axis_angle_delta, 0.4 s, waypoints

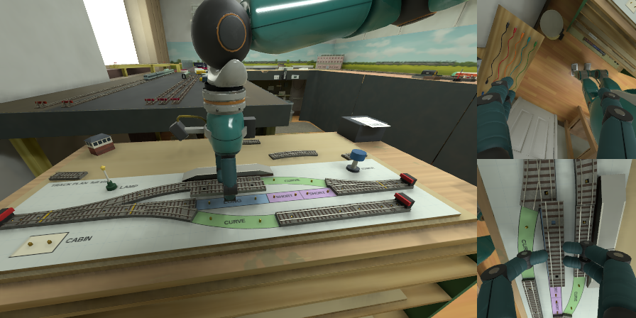R 377 -224 47, 2 -1 -100, 81 -58 2, 20, tips 0 -21 130, 12 17 131, -12 17 132. L 272 377 342, 0 0 -100, -9 -100 0, 126, tips 0 75 145, 12 -74 147, -12 -74 147. Base. Head -43 30. Camera 174 -62 256, 64 -59 -49, -68 -73 0

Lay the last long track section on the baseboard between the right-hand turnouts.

right position: -1.0 -0.3 -1.5; rotation: -0.05 0.77 0.64 0.7; gripper: 0.5; thumb: 0.0 1.0 -0.5; index: 0.0 -0.9 -0.4; middle: 0.0 -0.8 -0.4
left position: 0.0 0.0 0.0
base: 0.0 0.0 0.0
head: 0.2 -0.1
